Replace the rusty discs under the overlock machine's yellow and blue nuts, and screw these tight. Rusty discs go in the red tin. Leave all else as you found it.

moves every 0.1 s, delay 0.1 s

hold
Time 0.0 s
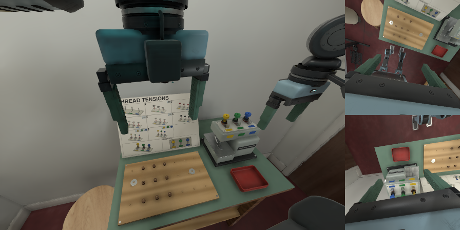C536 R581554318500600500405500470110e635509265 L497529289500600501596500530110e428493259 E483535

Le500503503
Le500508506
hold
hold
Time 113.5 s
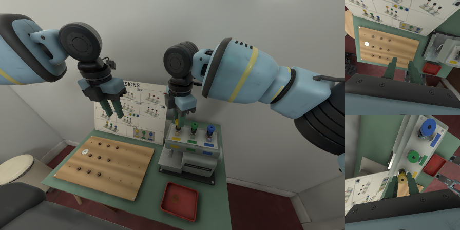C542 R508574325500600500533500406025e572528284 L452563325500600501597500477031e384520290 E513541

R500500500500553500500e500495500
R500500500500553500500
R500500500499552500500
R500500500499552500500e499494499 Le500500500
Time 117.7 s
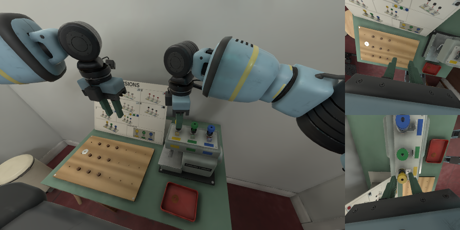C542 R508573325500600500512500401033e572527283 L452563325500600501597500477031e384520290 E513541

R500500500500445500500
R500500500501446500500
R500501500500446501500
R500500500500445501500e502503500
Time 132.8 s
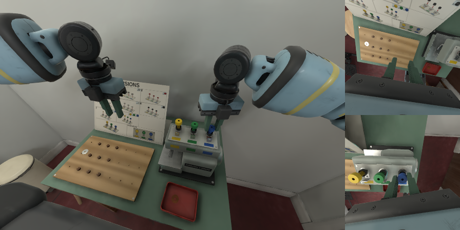C542 R536575318500600500599500514025e598533276 L452563325500600501597500477031e384520290 E513541

R500499500500469500500
hold
hold
hold
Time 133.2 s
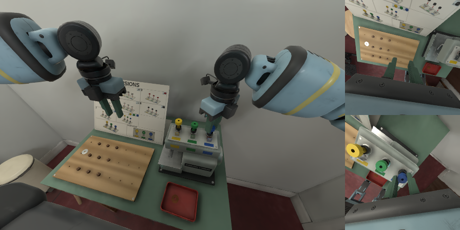C542 R536574318500600500581500558025e598533276 L452563325500600501597500477031e384520290 E513541

hold
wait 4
R500498500500507500510
R500498500500516500508
R500500500500530500500e501497499
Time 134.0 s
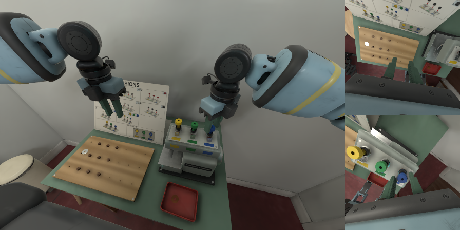C542 R536574318500600500586500551035e598533276 L452563325500600501597500477031e384520290 E513541

R500501500500544500500
R500500500500550500500e499495500
R500500500500551500500
R500500500500552500500
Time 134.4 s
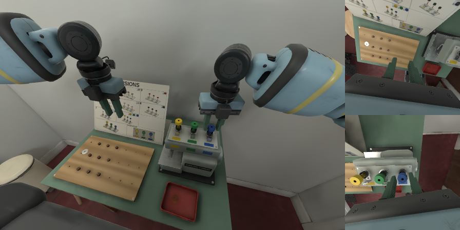C542 R536574318500600501599500488033e599532276 L452563325500600501597500477031e384520290 E513541

R500501500500552500500e502496498
R500500500500551500500
R500499499500551500500
R500500499500551501500e501496499
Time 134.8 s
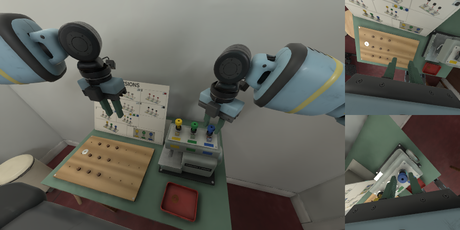C542 R536574318501600501562500421033e599530275 L452563325500600501597500477031e384520290 E513541

R500500500500551501500
R500500500500551500500
R500500500499552500500e500495499
R500500500499552500500
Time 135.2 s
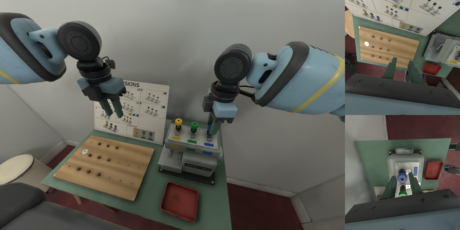C542 R536574318500600500488501401033e599529275 L452563325500600501597500477031e384520290 E513541

R500500500500551500500e500494500
R500501500500551500500
R500500500500552500500e499494499
R500499500500552500500
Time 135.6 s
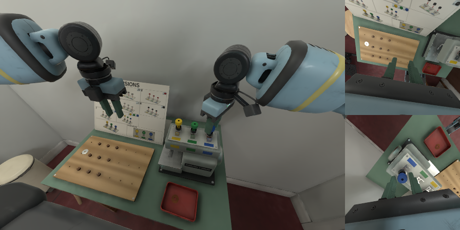C542 R536574318500600500421500438033e599527275 L452563325500600501597500477031e384520290 E513541

R500500500500551500500
R500500500500551501500e501494498
R500500500500551501500
R500500500500551500500
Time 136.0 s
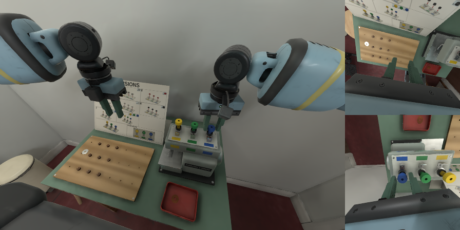C542 R536574318500600500401500512033e599524274 L452563325500600501597500477031e384520290 E513541

R499500500500548500500e498492499
R499499500500530500500
R500500500
hold
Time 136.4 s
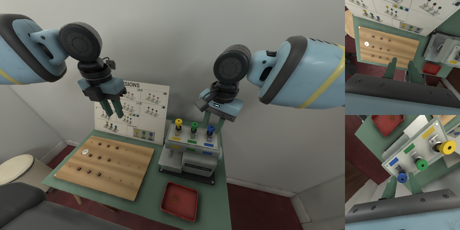C542 R536574318500600500423500563033e598521274 L452563325500600501597500477031e384520290 E513541

R501500500500500500500
hold
R500500500
hold
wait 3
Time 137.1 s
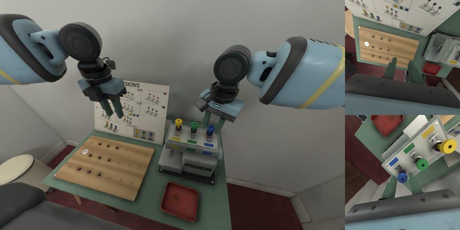C542 R536574318500600500423500563033e599522274 L452563325500600501597500477031e384520290 E513541

R500501500
hold
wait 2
R500500500500500500486
hold
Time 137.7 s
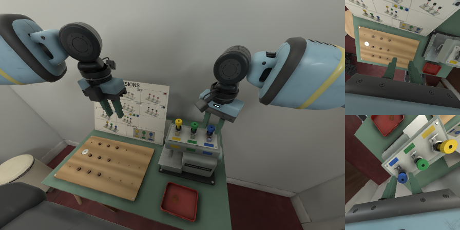C542 R536575318500600500423500563033e599522274 L452563325500600501597500477031e384520290 E513541

hold
hold
R500500500500488500500
R500500500500466500494
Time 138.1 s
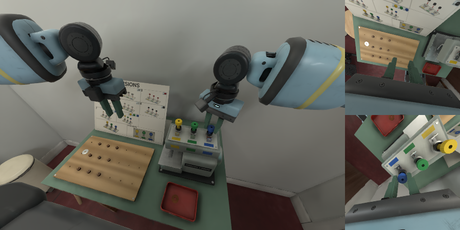C542 R536575318500600500423500563025e598522274 L452563325500600501597500477031e384520290 E513541

R500500500500452500500
R500500500500448500500e500504501
R500500500500447500500
R500500500500447500500
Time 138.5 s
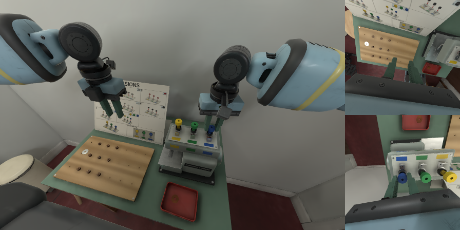C542 R536575318500600500400500495024e599524274 L452563325500600501597500477031e384520290 E513541

R500500500500447500500e500505501
R500500500500447500500
R500500500500447500500
R500500500500447500500e500505501
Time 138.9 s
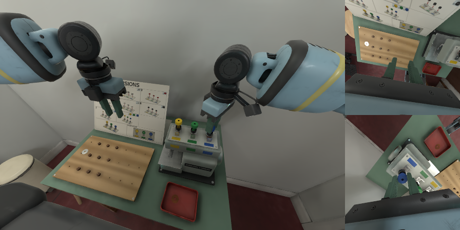C542 R536574318500600500435500424024e599526275 L452563325500600501597500477031e384520290 E513541

R500500500500447500500
R500500500500448500500e499502501
R500500500500447500500
R500500500500447500500
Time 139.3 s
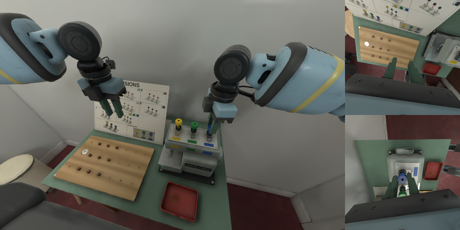C542 R536575318500600500510500400024e599529275 L452563325500600501597500477031e384520290 E513541

R500500500500447500500e501504500
R500500500500447500500
R500500500500447500500
R500499500500447500500e499502501
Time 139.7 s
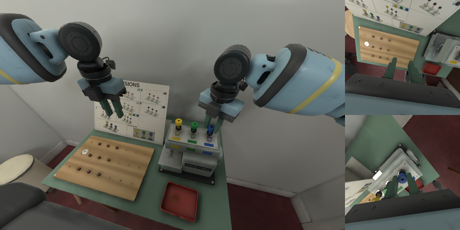C542 R536574318500600500579500439024e599531276 L452563325500600501597500477031e384520290 E513541

R500499500500448500500
R500499500500447500500
R500499500500447500500e500501500
R500499500500447500500
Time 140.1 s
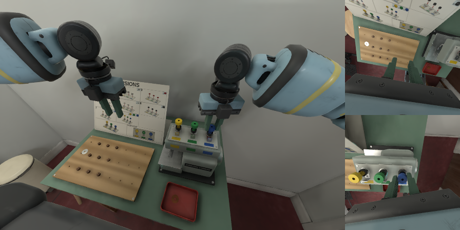C542 R536574318500600500599500515024e598532276 L452563325500600501597500477031e384520290 E513541

R500499500500459500500
R500499500500481500500
hold
hold
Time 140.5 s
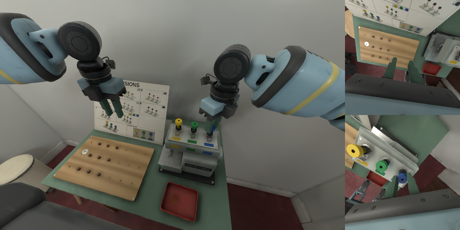C542 R536574318500600500582500558024e598533276 L452563325500600501597500477031e384520290 E513541

R500499500500500500500
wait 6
R501498500500506500510
R501498500500516500509
R500500500500531500500e501497499
R499501500500544500500
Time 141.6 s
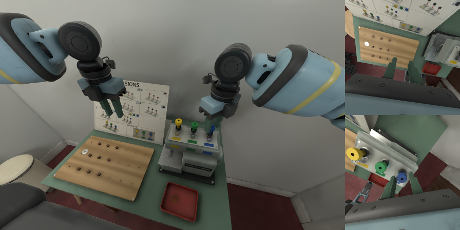C542 R536574318500600500588500548033e598533276 L452563325500600501597500477031e384520290 E513541

R500500499500550500500
R500500499500551500500e501496499
R500500500500551500500
R500500500500552500500e499495500
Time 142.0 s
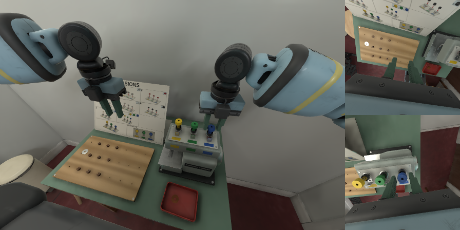C542 R536574318500600500598500479033e599532276 L452563325500600501597500477031e384520290 E513541

R500500500500552500500
R500500500500551500500
R500500500500551500500e500494499
R500500500500551500500
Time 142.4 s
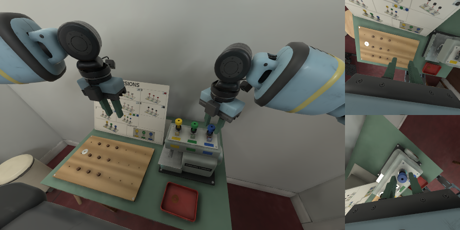C542 R536573318500600500554500416033e599530275 L452563325500600501597500477031e384520290 E513541

R500500500500552500500
R500501500500552501500e501496499
R500500500500551501500
R500499500499551500500
